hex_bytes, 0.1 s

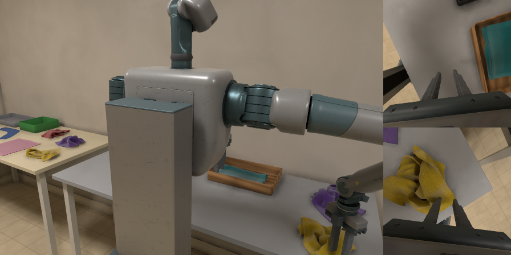R 524 693 809, 0 100 -1, 30 -1 -95, 37. L 137 563 1223, -1 100 0, 62 0 79, 39. Base. Camera 1532, 0 28 96, 100 -1 0

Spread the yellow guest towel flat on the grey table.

7FB80A844800800800B6D800800800800800800B25800800800
